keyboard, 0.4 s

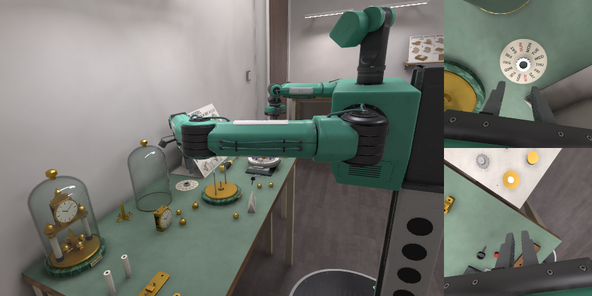R 278 414 1453, 1 100 0, 95 -1 32, 12. L -170 452 1023, 8 100 2, -38 1 93, 41. Base. Camera 1383, -2 34 94, 100 7 0

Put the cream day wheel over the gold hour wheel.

L> a15 f38 s1 i1 e2 l2
